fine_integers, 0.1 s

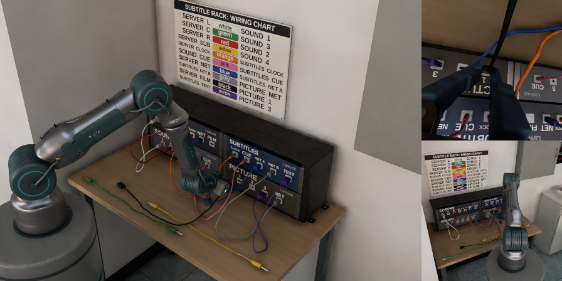R 612 -347 72, 84 -10 -54, 20 97 13, 20. Base. Camera -738 -980 1170, 76 40 -52, 46 -89 -1
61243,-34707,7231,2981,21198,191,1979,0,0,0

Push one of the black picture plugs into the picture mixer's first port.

62918,-35216,6652,3038,21168,120,1188,-2,1,-1
